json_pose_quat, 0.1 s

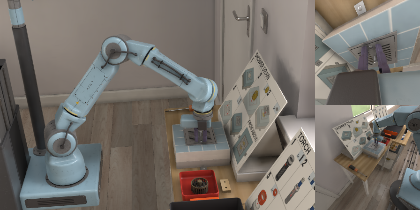R 583 -92 90, 0 0 -100, -98 18 0, 18. Base. Camera 404 -1583 1078, 1 87 -49, 100 -5 -5
{"arm": {"position": [0.583, -0.092, 0.090], "rotation": [0.001, -0.640, 0.768, -0.001], "gripper": 0.018}, "base": [0.000, 0.000, 0.000]}

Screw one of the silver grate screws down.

{"arm": {"position": [0.583, -0.088, 0.090], "rotation": [0.001, -0.804, 0.594, -0.001]}}
